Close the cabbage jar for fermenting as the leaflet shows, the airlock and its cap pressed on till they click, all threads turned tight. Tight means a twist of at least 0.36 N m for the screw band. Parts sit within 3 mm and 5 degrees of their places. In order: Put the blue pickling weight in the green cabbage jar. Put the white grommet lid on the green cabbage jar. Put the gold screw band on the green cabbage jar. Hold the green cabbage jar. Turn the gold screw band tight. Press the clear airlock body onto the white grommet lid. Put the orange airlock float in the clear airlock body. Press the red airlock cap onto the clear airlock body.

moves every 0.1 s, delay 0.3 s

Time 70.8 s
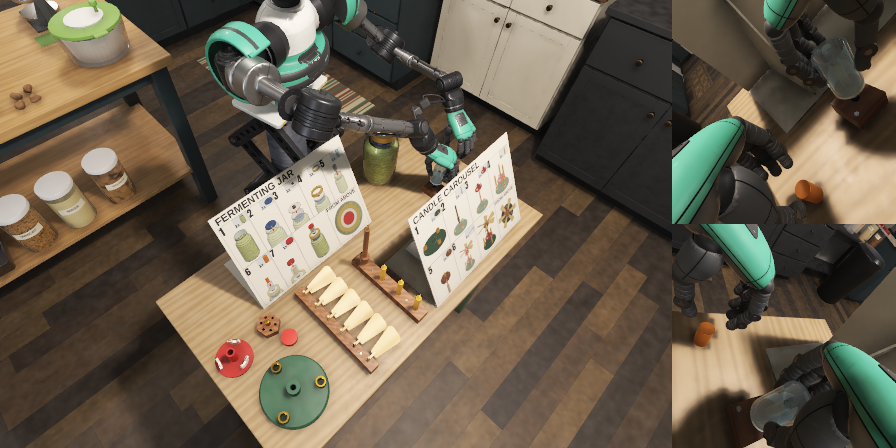C556 R574735466500600500600500500029t515525624i522570626m503569626r488563622l472564609e486648427 L589742492500600498452501588034t515478624i521429625m504429625r488428621l473426609e540707588

R475447510500509501500
R468451513500512500500e479467498
R463455514500513501500e478467500
R461456515500512501500e478470501
R460458516500511501500e477473501
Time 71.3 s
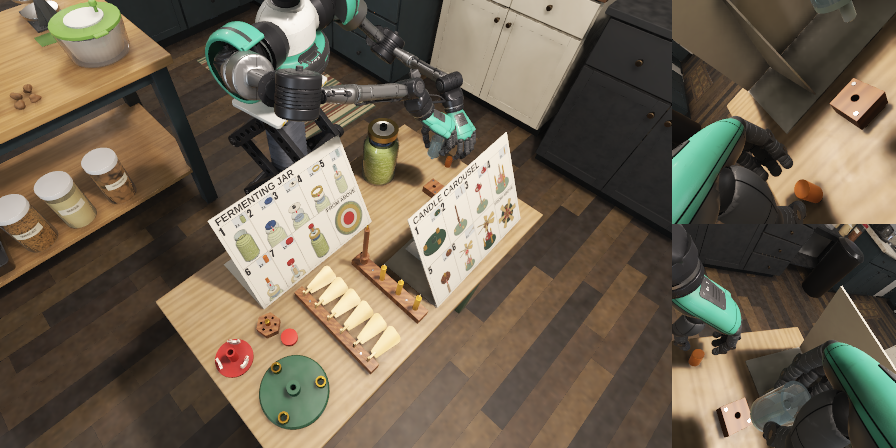C556 R564706469500600500599500486029t515525624i522570626m503569626r488563622l472564609e475628424 L589742492499600498452501588034t515478624i521429625m504429625r488428621l473426609e540707588

R458461518500511501500e479474504
R455469520500513501500e482477506
R455482521500515501500e489479510
R458497522500516501500e498482513
R471509516500513501500
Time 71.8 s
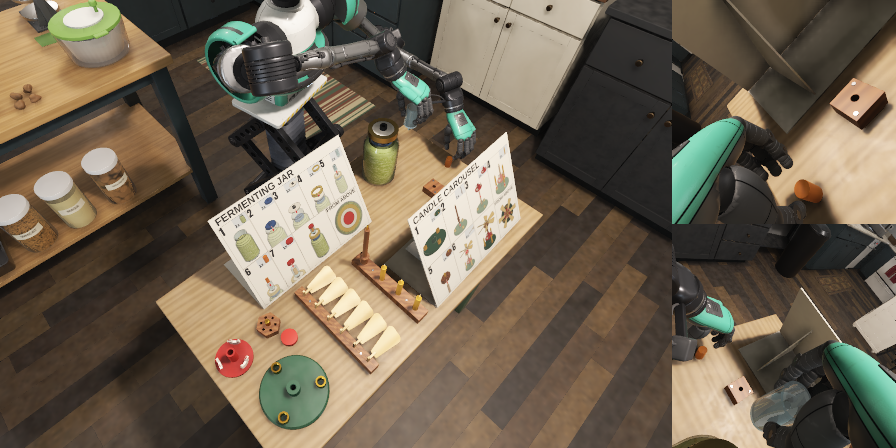C556 R546687477500600500595500468029t515525624i522570626m503569626r488563622l472564609e465617424 L589742492500600499452501588034t515478624i521429625m504429625r488428621l473426609e540707588

R485515509500508501500
R495512503
R499505500500501501500
hold
hold
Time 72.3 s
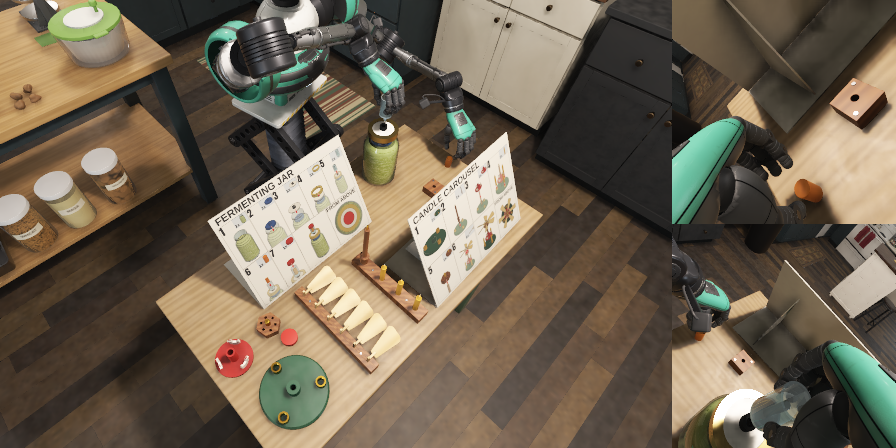C556 R531688484500600500586500449029t515525624i522570626m503569626r488562622l472564609e464610429 L589742492500600498452501588034t515478624i521429625m504429625r488428621l473426609e540707588

R498504501498500500500
R498509502497500499500
R498511502
R499509501
R500509500
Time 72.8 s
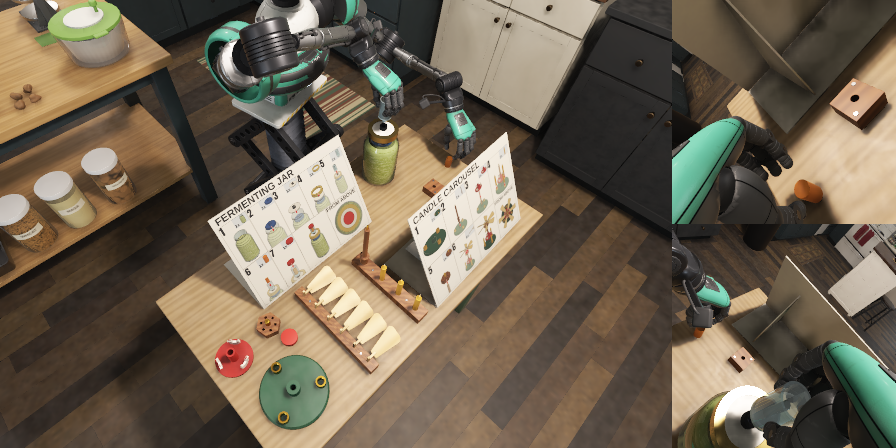C556 R530690484500600498586499449029t515525624i522570626m503569626r488562622l472564609e466610430 L589742492500600499452501588034t515478624i521429625m504429625r488428621l473426609e540707588

R500510499
R500511500m502487495
R500510500
R500508500
R499507500
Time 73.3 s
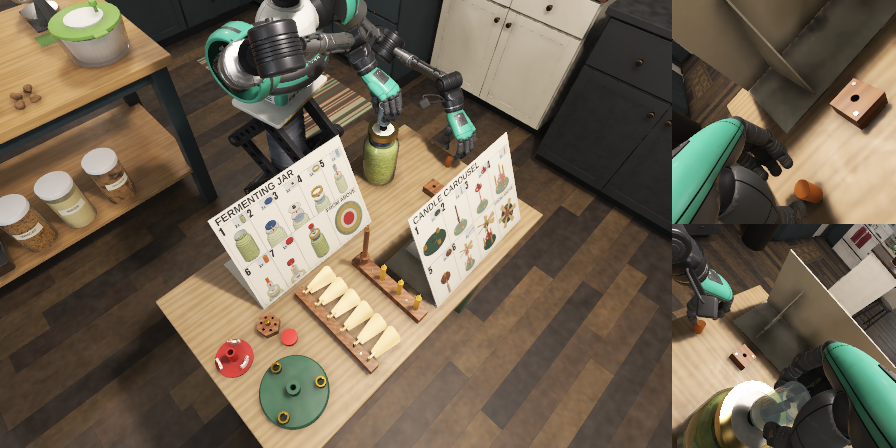C556 R530695484500600497586499449029t515525624i522570626m503569626r488562622l472564609e468611430 L589742492500600499452501588034t515478624i521429625m504429625r488428621l473426609e540707588

R499507500
R499508500
R500510500
R500512500
R499511500500500501500t504535485i498478493m500488496
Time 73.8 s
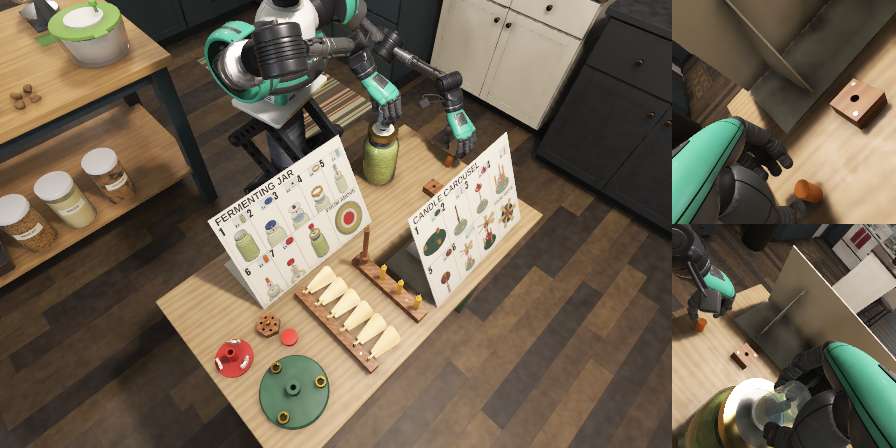C556 R530698484501600497586498449029t515525624i522570625m505569625r488562622l472564609e470612431 L589742492500600498452501588034t515478624i521429625m504429625r488428621l473426609e540707588

hold
hold
R499502500
R499495500
R499495500
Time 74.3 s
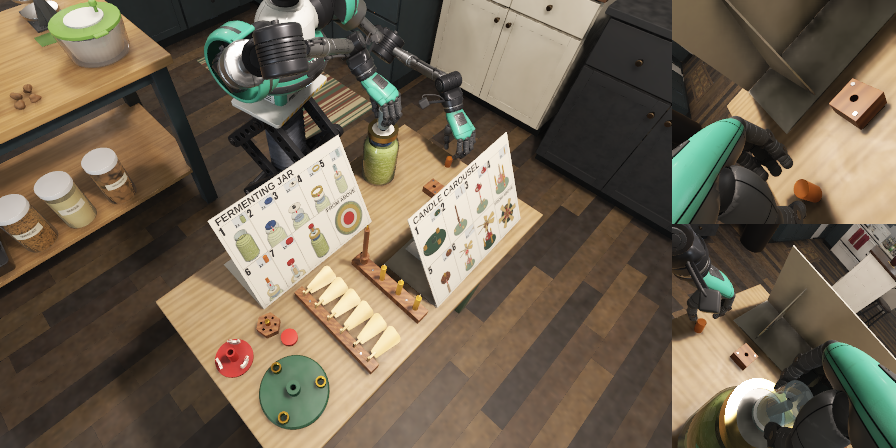C556 R530698484502600497586497449029t514525623i521570625m504569625r488562622l472564609e471613431 L589742492500600498452501588034t515478624i521429625m504429625r488428621l473426609e540707588

hold
hold
R499496500
Rt504532488i499479494m501488496 L499500500
Rt503526492i499482495m500490497 L499506500500501500500
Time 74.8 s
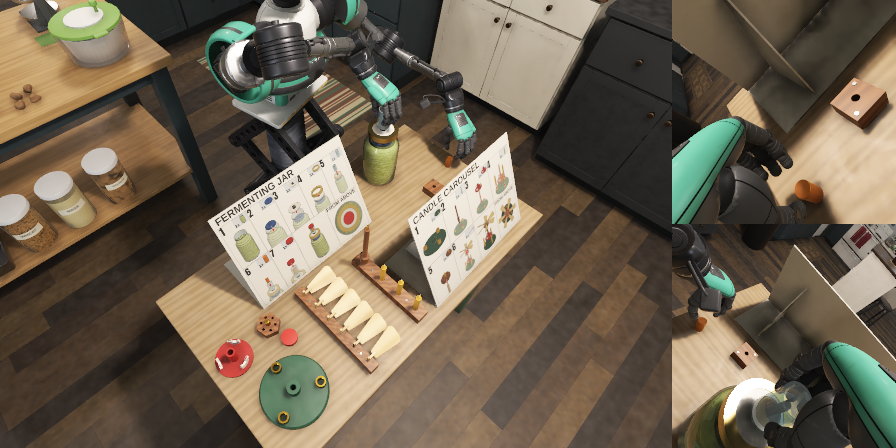C556 R530698484500600497586498449030t515525623i521570625m504570625r488562622l472564609e470612431 L589742492499600499452501588034t515478624i521429625m504429625r488428621l473426609e540707588

Rt502522493i499485496m500491497 L499512500
Rt502519495i499486497m500492498 L499516500500501500500
Rt501517495i499487497m501493498 L499515499
Rt501516496i500488497 L499512500
Rt501512497i500491498m501495498 L499508500t500498500i500502500m500503500r500502500l500502500
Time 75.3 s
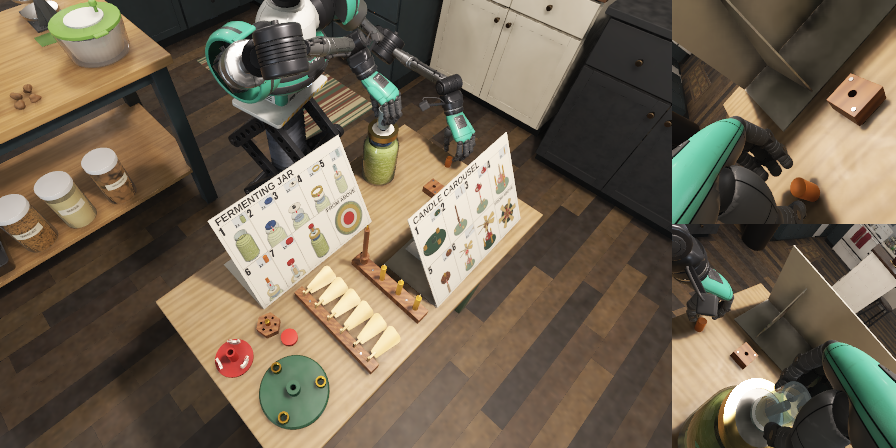C556 R530697484500600497586498449030t515525624i521571626m503570625r488562622l472564609e470612431 L589746492499600498453501588034t515478624i521429625m504429625r488428621l473426609e539707588

Rt500504499i500497499m500498499 Lt500495500i500504500m500505500r500505500l500505500
Rt500500499i499501500m499500500r500501500 Li500504500m500505500
Rt500499500i499501500m499501500r500502500l500502500 Lt500496500i500504500m500505500r500505500l500505500
Rt500499500i499502500m500502500r500503500l500503500 Lt500496500i500504500m500505500r500505500l500505500
Rt500498500i500502500m500502500r500503500l500504500 Lt500496500i500504500m500505500r500505500l500505500
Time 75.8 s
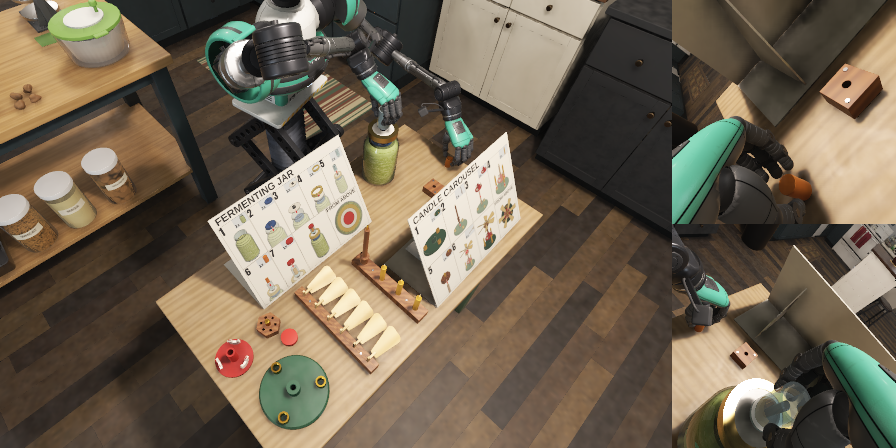C556 R530697484500600497586498449033t515523624i522572626m503571626r488563622l472564609e470612431 L589750492499600498453501588026t515474624i521432625m504433625r488432621l473430609e539708588

Rt500494500i500505500m500505500r500507500l500507500 Lt500496500i500504500m500505500r500505500l500505500
Rt500490500i500509499m500509499r500511500l500515500 Lt500496500i500504500m500505500r500505500l500505500
Ri500506499m501507499r500511500 Lt500501500i500505500m500504500r500505500l500505500
Ri500502500r500510500 Lt500497499i500501499m500501499r500504500l500504500
Rt500499500l500503500 Lt500491498i500502499m500501499
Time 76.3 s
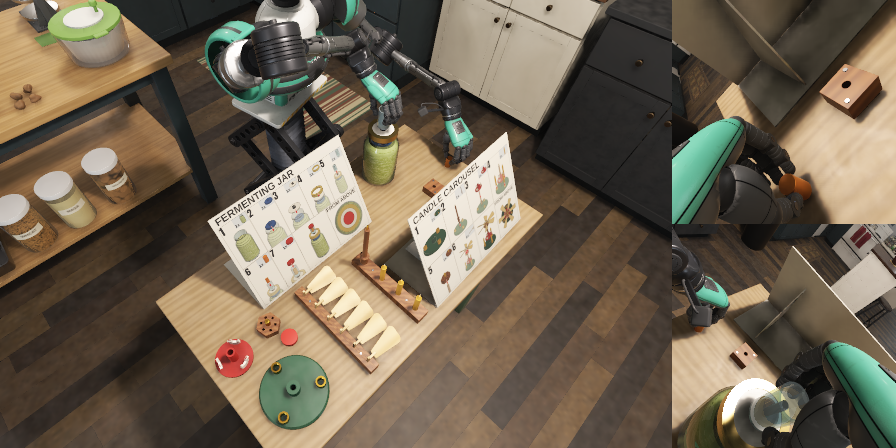C556 R530697484500600497586498449042t515519624i521577626m503575626r488569622l472571609e470612430 L589749492500600498453501588016t515470624i521437625m504440626r488439621l473437609e539708588

Rr500503500 Lt501485496i500503499m500501499
R500498500 L499498500i500506498m500503498
R500491501e495494502 L499490500i499508498m500505498r500502500l500502500
R500481500500501500500 L499478500500501500500m501506498
R499468499500504500500 L497461499
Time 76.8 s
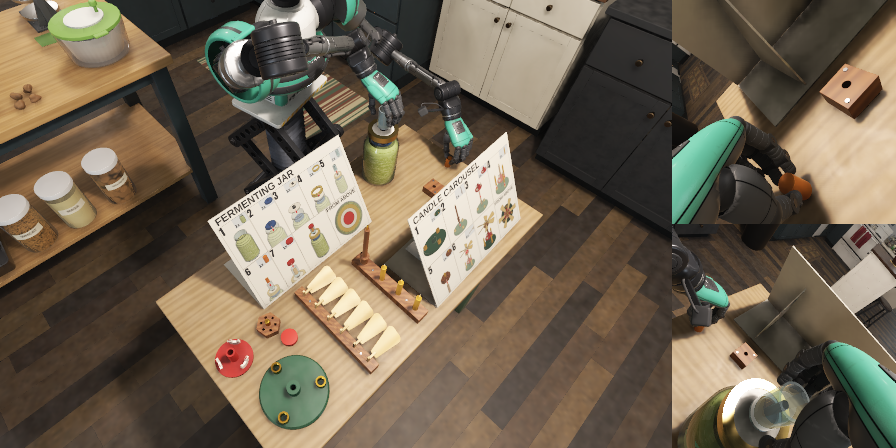C556 R530697484500600497586498449053t515513624i521580626m504581625r488581622l472583609e470612430 L589749492499600498453501588013t516467624i521437626m504440626r488444621l473442609e539708588

R497459495500508500500 L492449498500502500500t500489497
R493463480500514500500 L485443496500502500500
R489474463501519500500 L478443495500503500500
R485489447501519500500e464505479 L470446494500503500500
R482500439500516500500e459511475 L464449492501504501500
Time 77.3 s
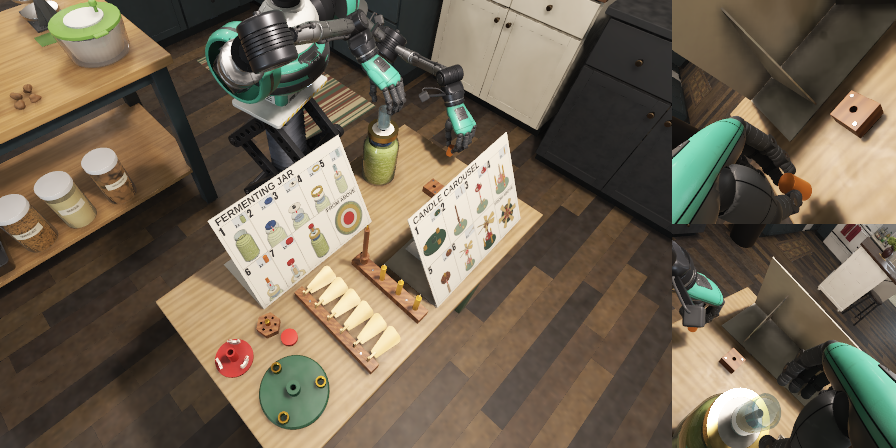C556 R529681481500600497580498440053t515513624i521580626m504581625r488581622l472583609e462607430 L586730491500600498456502590013t516467624i521438626m504440626r488446621l473443609e543704588

R481508437500514500500e459519474 L460452491501504501500
R481511437500514501500e460523475 L458453491500504501500
R481515438500516501500e464525479 L457454492500504500500
R480518439499519500500e468527482 L457453493500504500500
R480522441499522500500e474534482 L458453493501503501500
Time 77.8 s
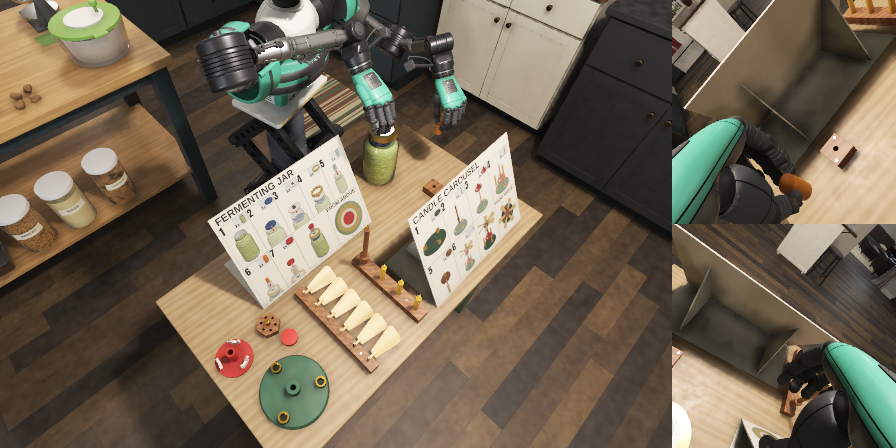C556 R522680455500600499561499421053t515513624i521580626m504581625r488581622l472583609e446612420 L570707489500600499461501592013t516467624i521438626m504440626r488446621l473443609e547701584

R479525442500523500500 L458452493501503501500e521468475
R477527443500522501500e475537487 L457453492500503500500e528451484
R475528444499519500500e472539491 L455457494500504500500e527443490
R472530446499516500500e469542494 L453472495500506501500e519453492
R472530447499513500500e468539498 L456487496500508501500e508473490
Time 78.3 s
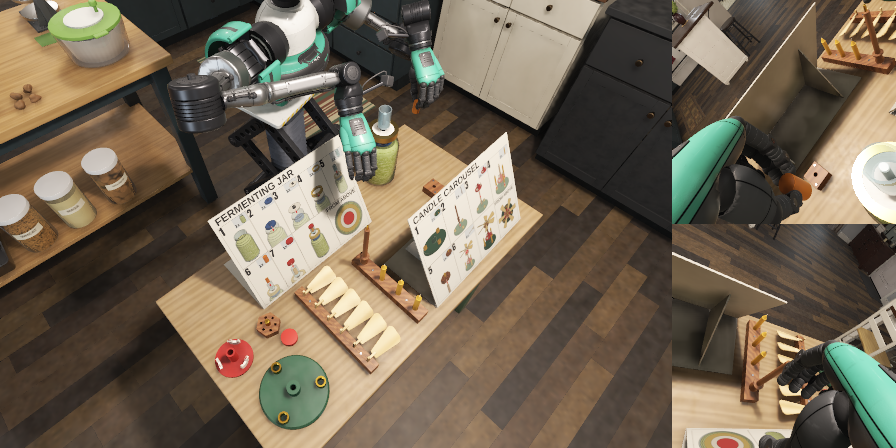C556 R511692422499600500527500404053t515513624i521580626m504581625r488581622l472583609e427630410 L547681485501600499467501594013t516467624i521438626m504440626r488446621l473443609e557687571

R471530448499512501500e469535502 L468504497500508501500e501495494
R471530448499511500500e471529505 L482514498500506501500
R471531448499510500500 L494513500
R471530448499509500500
R470530449499508500500
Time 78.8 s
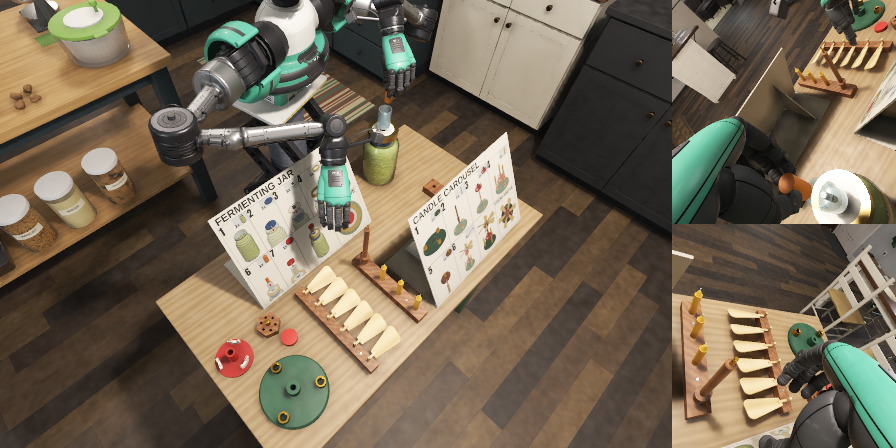C556 R498705398499600500506500400053t515513624i521580626m504581625r488581622l472583609e414646408 L529676484501600500477501597013t516467624i521438626m504440626r488446621l473443609e561675567

R469531449499508500500
R470532449500508500500
R471532450499508500500
R471534451499508500500
R472536452499508500500
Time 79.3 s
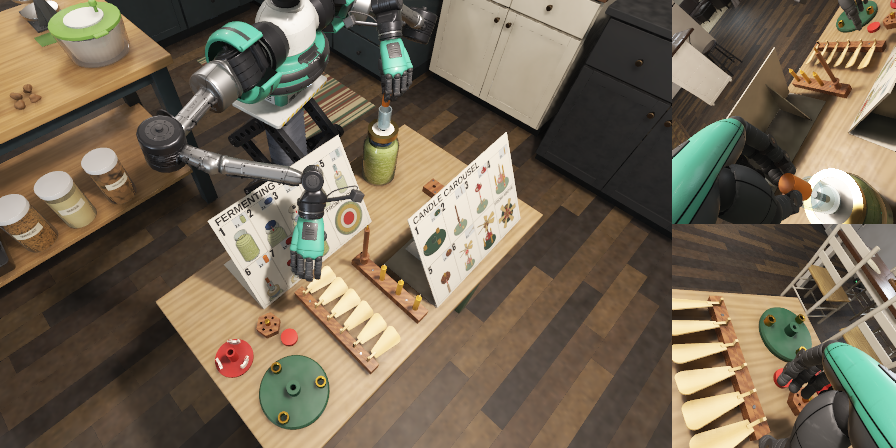C556 R483720372499600500490500400053t515513624i521580626m504581625r488581622l472583609e403655412 L528678484500600499478501598013t516467624i521438626m504440626r488446621l473443609e561677568

R474539455499507500500 L500500500
R477540460499506500500
R484537472499505500500
R491530484e515507496
R497517494
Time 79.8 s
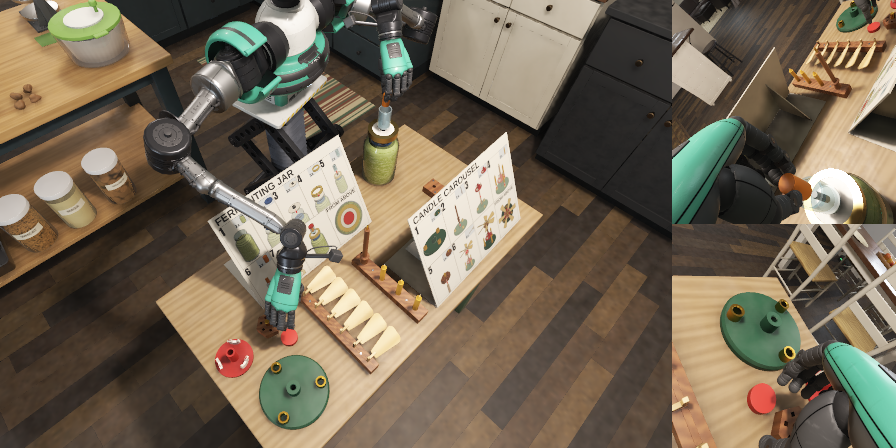C556 R468741347499600501476501403053t515513624i521580626m504581625r488581622l472583609e408656410 L528678484500600499478501598013t516467624i521438626m504440626r488446621l473443609e561677568

hold
hold
hold
L500506500499500499500
L500512499
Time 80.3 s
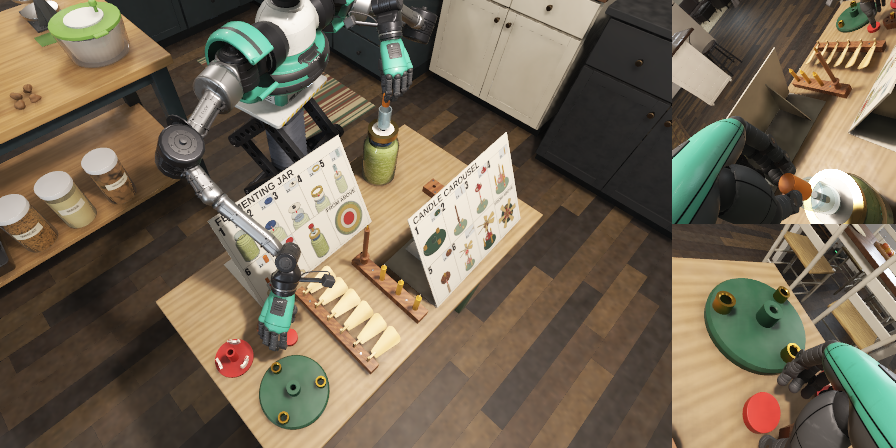C556 R466749342499600501474500404053t515513624i521580626m504581625r488581622l472583609e411658409 L528678484500600499478501598013t516467624i521438626m504440626r488446621l473443609e561677568

L500516500499500499500
R500500500 L499514500
L500512501
L500509500
L500507500
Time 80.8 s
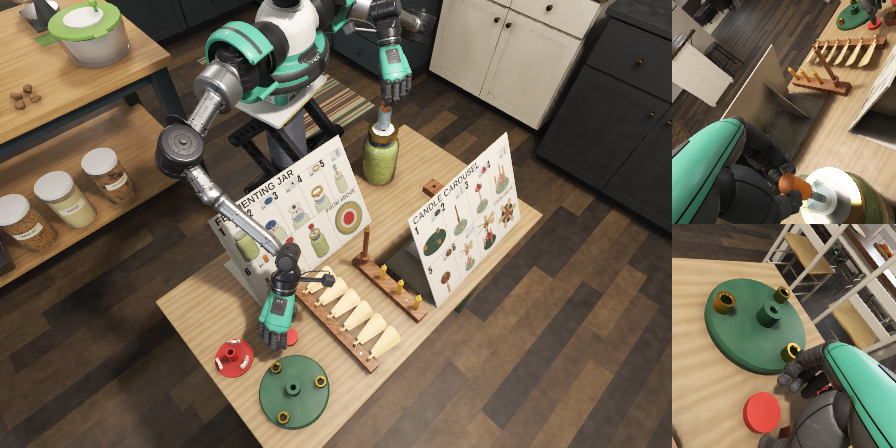C556 R466749342499600501474500404053t515513624i521580626m504581625r488581622l472583609e411658409 L528683483501600498478502598013t516467624i521438626m504440626r488446621l473443609e560679570

L500505500
L500503500
hold
Lt499489497i500508497m500505498
hold
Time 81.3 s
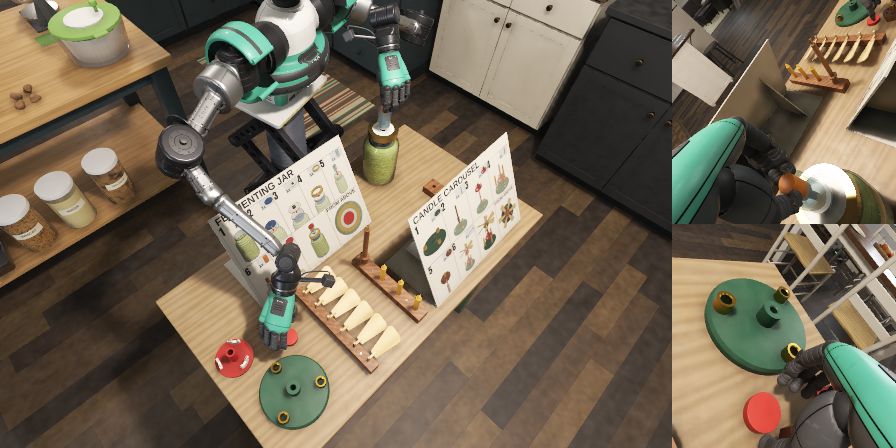C556 R466749342499600501474500404053t515513624i521580626m504581625r488581622l472583609e412658409 L528687483501600498478502598013t516467624i521438626m504440626r488446621l473443609e559682572

R501501500 Lt499486496i500509497m500506498
R502505500 Lt501477491i499513495m500508496
R502511499 Lt502474490i499515495m500509496
R502514499499499500500 Lt502473490i499516495m501510496l500501500
R501515499 Lt502474490i499516494
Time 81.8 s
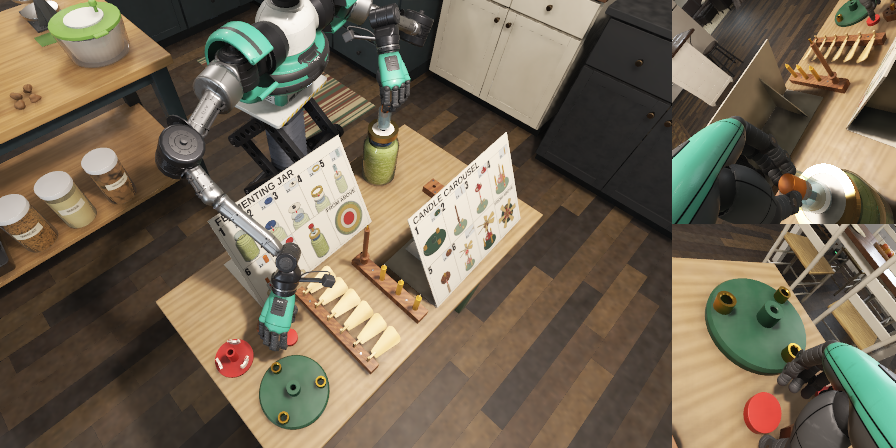C556 R466750342499600501474500404053t515513624i521580626m504581625r488581622l472583609e412658409 L528687483501600498478502598013t515467624i521439625m504441626r488446621l473443609e559682572

R501511499
R500507500t500503500i500497499m500498500r500497500l501498500 Lt502481493i499513496m500508497
R500503500t500509500i500491499m500492500r500492500l501492500 Lt500493498i500504499m500503499
Rt500512500i500489500m500488500r500488500l500489500 Lt500501500i500499500m500499500r500499500l500499500
Rt501503500i500499500m500501500r500495500l500495500 Lt500501500i500499500r500498500l500498500
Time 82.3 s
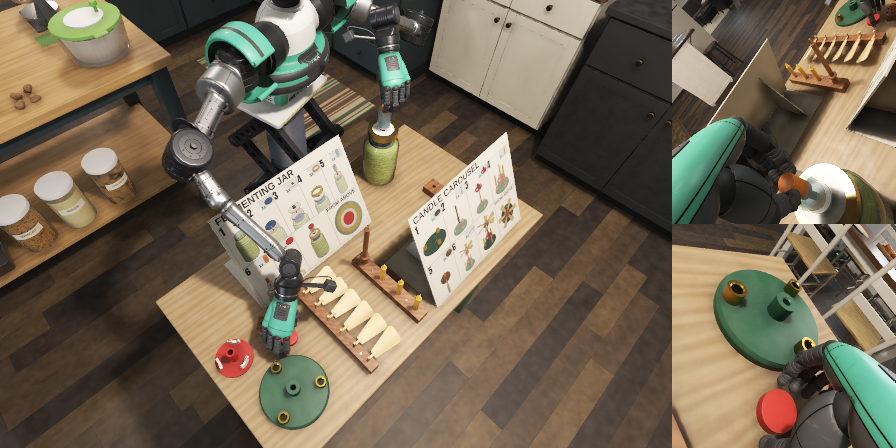C556 R467756342499600500475500403053t515513624i521580626m504581625r488581622l472583609e416660408 L528687483501600498478502598012t515466624i521438626m504440626r488446621l473444609e559682572

Rt501511498i500496499m500501499r500498500l500498500 Lt500502500i500498500m500498500r500497500l500497500
Rt502522495i500491498m500497499 Lt500502500i500498500m500498500r500497500l500497500
Rt502527493i499486497m500493499 Lt500506500i500495500m500494500r500493500l500493500
Rt502524494i499485497 Lt500508500i500494500m500491499r500491500l500490500
Rt503525493i499482496m500491498r500497500l500497500 Lt500506500i499497500m501491499r500490500
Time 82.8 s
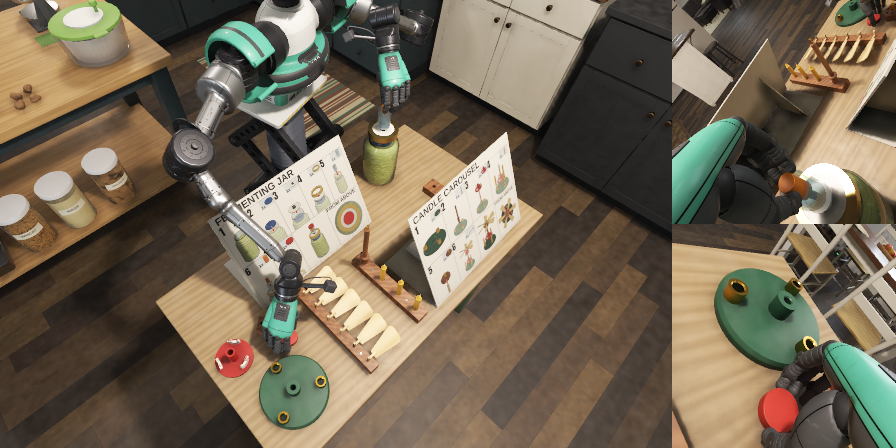C556 R467757342499600500475500403039t515521624i521574625m504576625r488572622l473574609e416660408 L528687483501600498478502598017t515468624i522436626m503438626r488443621l473442609e559682572

Ri499481496m501490498 Lt500502500i499500499m501497499l500493500
R500499500 L500498500m500501500
R500490500i499482496 L501491501
R500477501 L503483502500499500500
R503461505500498500500 L513477508500497500500
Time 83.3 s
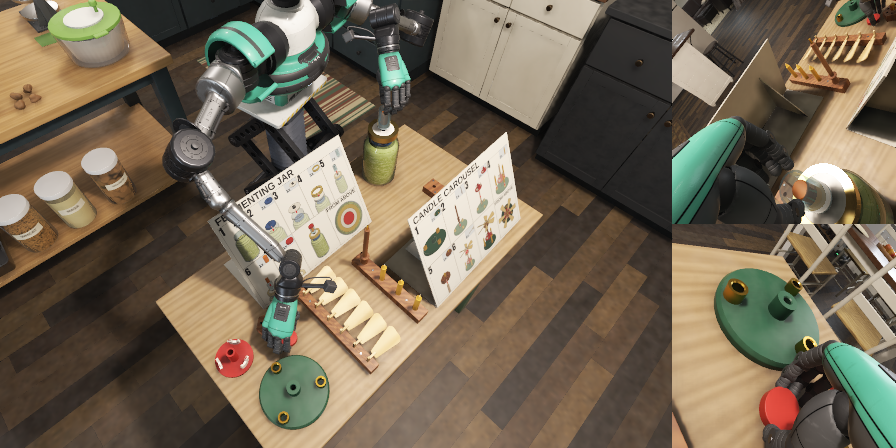C556 R467756342499600500475500403036t515523624i521573625m504574625r488569622l472571609e416660408 L528687483501600498478502598030t515475624i521432625m504430625r488431621l473430609e559682572

R506450511501497500500 L525474515500495500500
R512445519501495500500 L537474523500494501500
R518447528501494500500 L543476526501493501500
R524454536500493500500 L546478527501492501500
R528462542500493500500 L546480526501490500500
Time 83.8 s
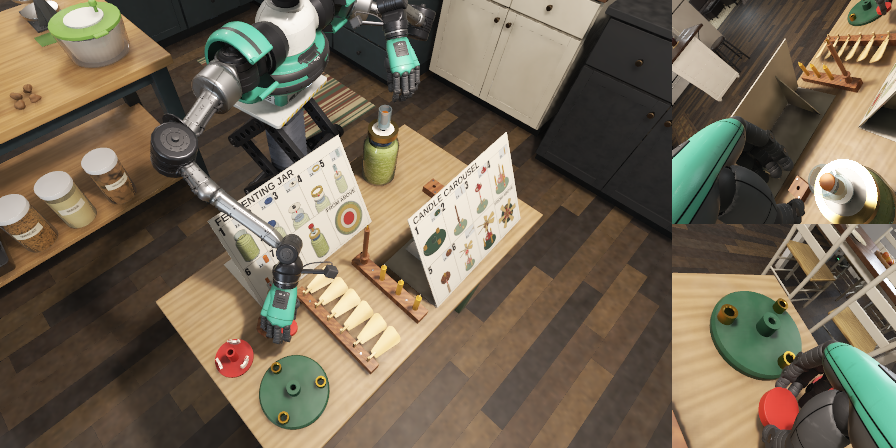C556 R469737346499600500478500402036t515522624i521573625m504574625r488569622l472571609e406657411 L537676489501600498472502596029t515475624i521432625m504431625r488431621l473429609e561676576

R531471546501493500500 L545482526501490500500
R533475549501492500500 L542484525501491500500
R533477551501492500500 L534487521500493500500
R532478553501491500500 L524491515500495500500
R531478553501490500500 L512496508
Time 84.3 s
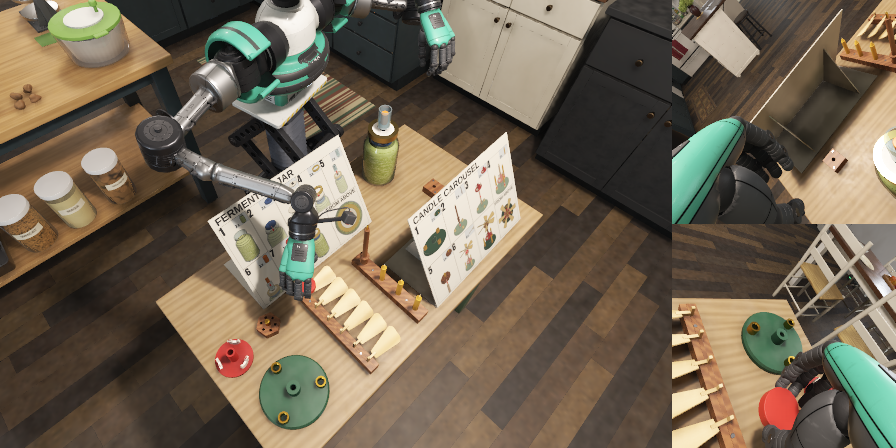C556 R483718367500600499491499400036t515522624i521573625m504574625r488569622l472571609e403655412 L560667502500600500457500590029t515475624i521432625m504431625r488431621l473429609e561671589

R529477553501490501500e519491492
R528476553501490501500e522488492 Le500498502
R527475554501489500500e525487493
R525476555501488500500t501526492e526488493
R524474556501488500500e529486495
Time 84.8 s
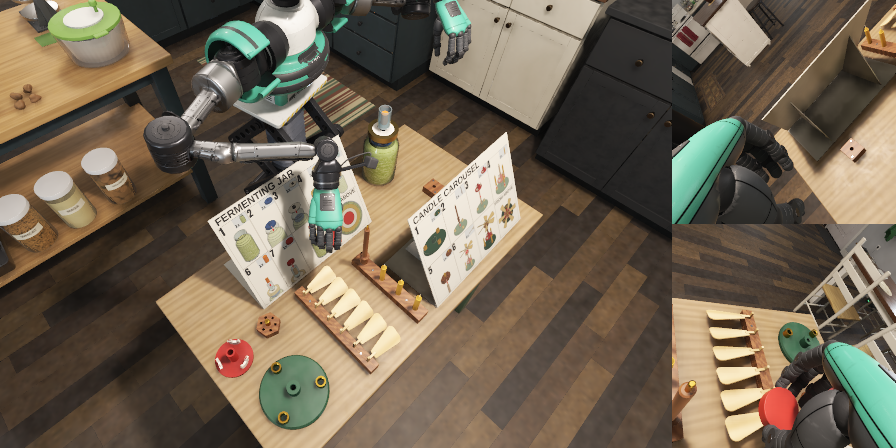C556 R498706393499600499507499400036t515522624i521573625m504574625r488569622l472571609e411652409 L567664505500600500453500589029t515475624i521432625m504431625r488431621l473429609e560670592

R523475556501488500500e532484495
R523475556501487500500e538481498
R523476556501487501500 L500499500
R522477557501487501500
R522479558501488500500
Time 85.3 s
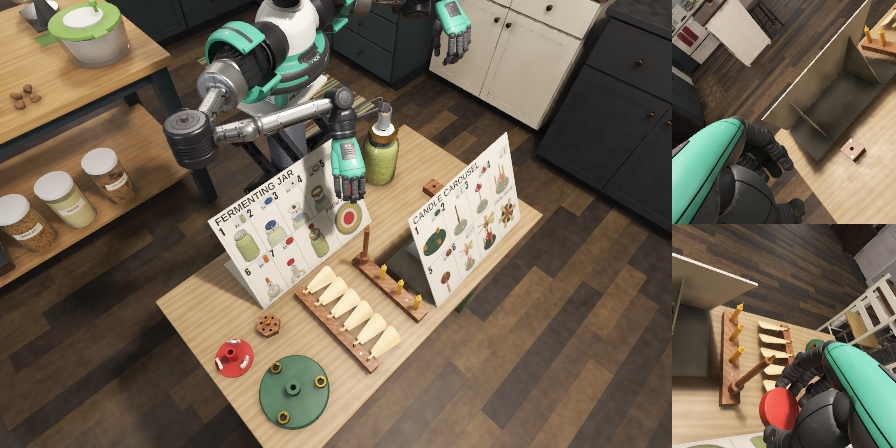C556 R510694421500600499527499404036t514523624i521573625m504574625r488569622l472571609e426644406 L567664505500600500453500589029t515475624i521432625m504431625r488431621l473429609e560670592

R521481558500487500500
R521482559500487500500
R521483560501487500500t504526493m500491497e545470520
R521486560501488500500e543467525
R520489559501488500500e542473528
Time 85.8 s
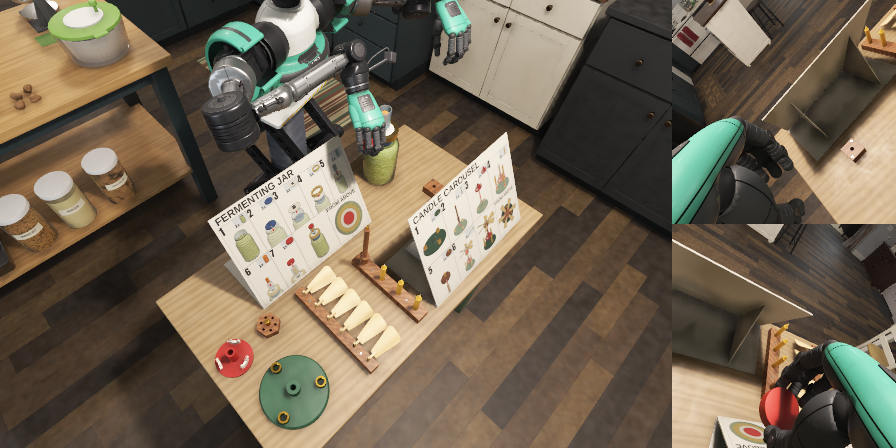C556 R519684447499600499546499411036t514523624i521573625m504574625r488569622l472571609e445636408 L567664505500600500453500589029t515475624i521432625m504431625r488431621l473429609e560670592

R519496557501488500500
R517503552501488500500
R512512536501490500500
R506517519501493499500
R502513506
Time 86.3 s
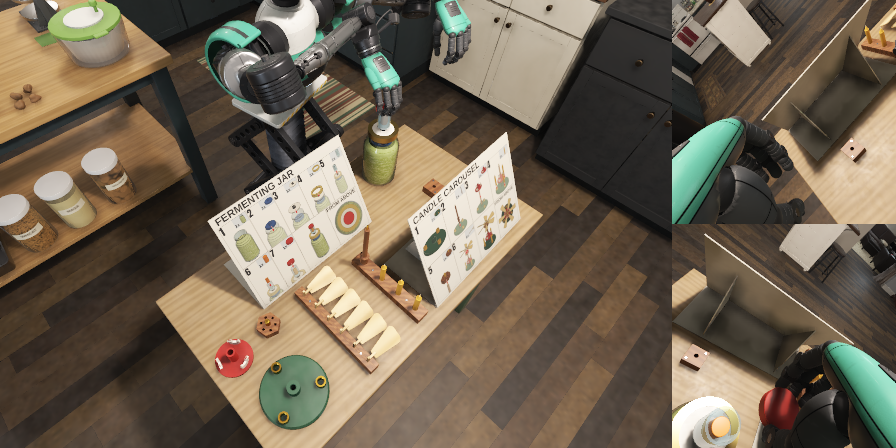C556 R530679479499600499565500424036t515522624i521573625m503574625r488569622l472571609e472623424 L567664506500600500453500589029t515475624i521432625m504431625r488431621l473429609e560670592

hold
hold
hold
R499501501500500501500t502530490i499481495m501491497
R498503502t502533488i499479494m501490497
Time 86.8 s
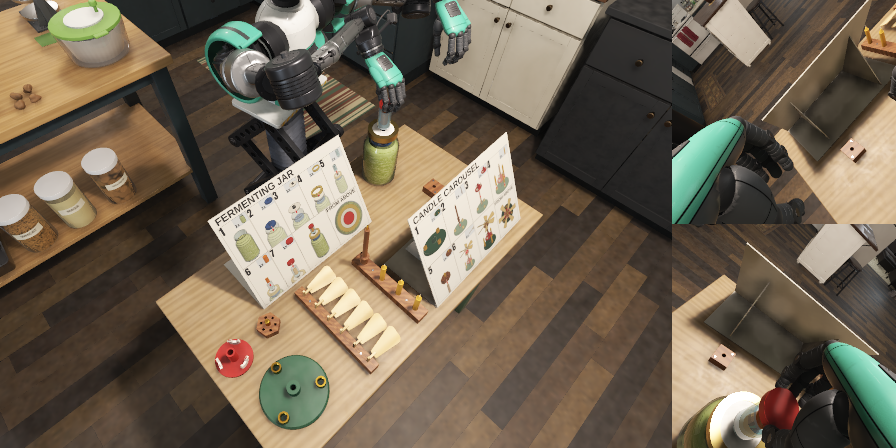C556 R531684484500600500570500428036t515522624i521573625m503574625r488569622l472571609e476625426 L567664505500600500453500589029t515475624i521432625m504431625r488431621l473429609e560670592

R498505502t502534488
R499506501m501489497
R499506501t503533488
R499507500
R500507500499500500500
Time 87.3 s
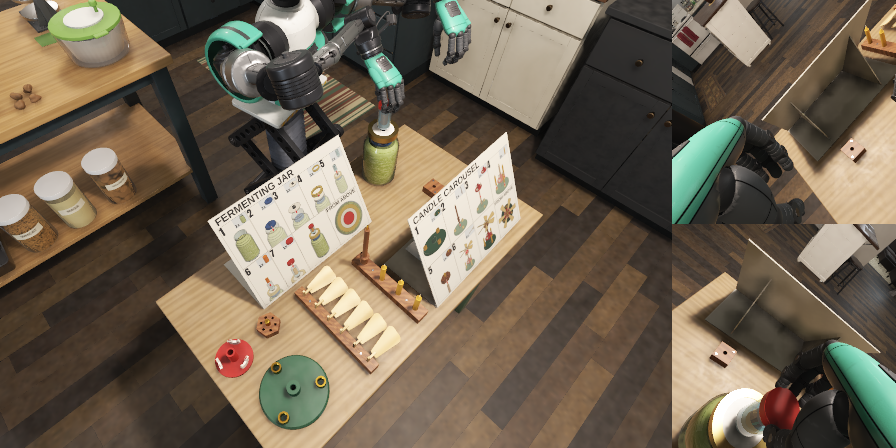C556 R531686485499600500570501428036t514523624i521573625m504574625r488569622l472571609e476625426 L567664505500600500453500589029t515475624i521432625m504431625r488431621l473429609e560670592

R500507500t504531489
R500507500
R500508499
R500507499
R500507499
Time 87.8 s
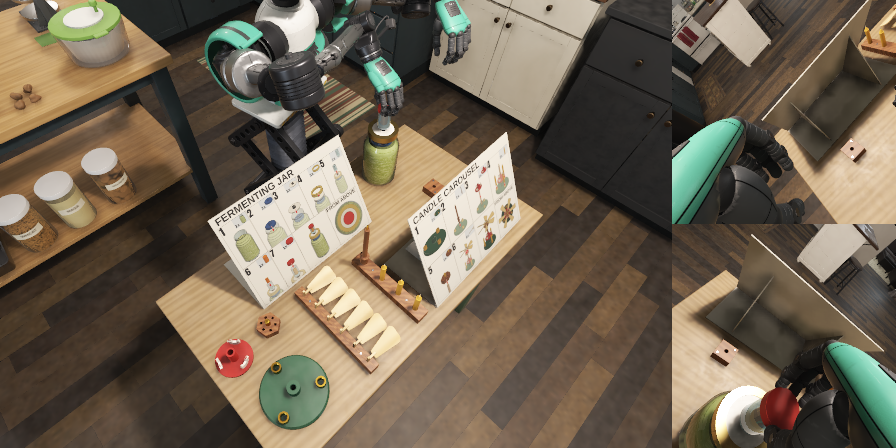C556 R531689485499600499570500428036t514523624i521573625m504574625r488569622l472571609e477626427 L567664506500600500453500589029t515475624i521432625m504431625r488431621l473429609e560670592

R500509499
R500510499t504533488
R500510499
Rt505535487i499481495m500490498
hold
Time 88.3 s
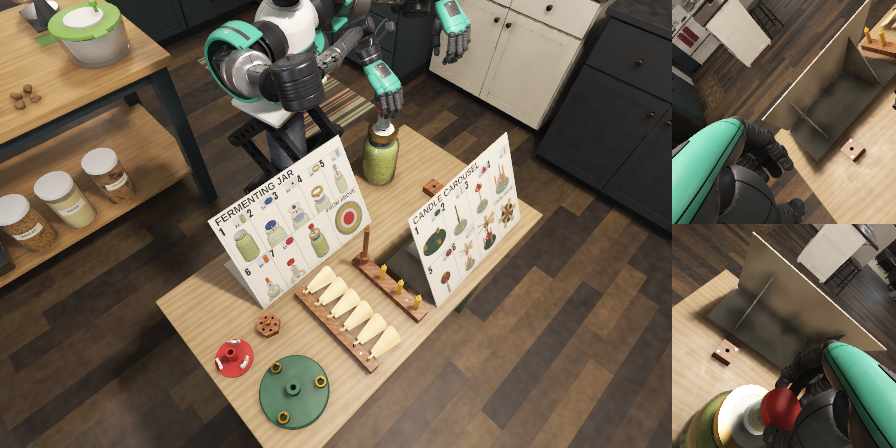C556 R531691485499600499570500428036t514523624i521572625m504574625r488569622l472571609e478627427 L567664506500600500453500589029t515475624i521432625m504431625r488431621l473429609e560670592

hold
R499502498
R499496498
R500495499
R500496499
Rt503533488
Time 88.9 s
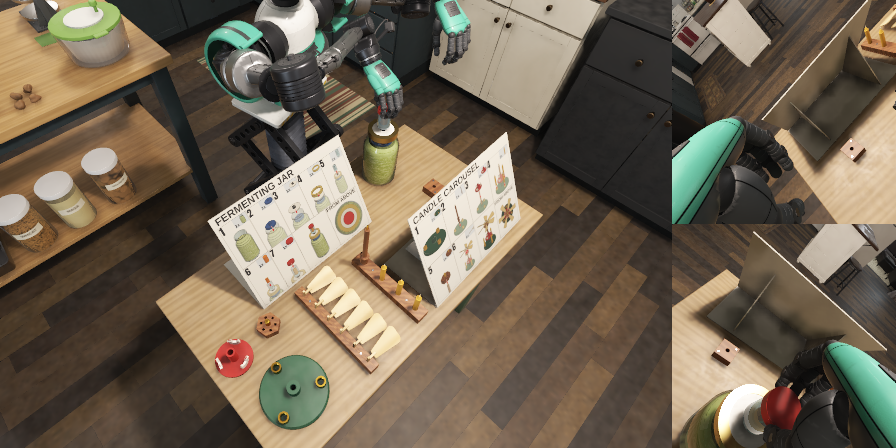C556 R531691485499600499570500429035t515523624i522573625m503574625r488569622l472571609e478627427 L567664506500600500453500588029t515475624i521432625m504431625r488431621l473429609e560670592

hold
R499500500500500500500t503532489i499481495m501490497
hold
R499499500
hold
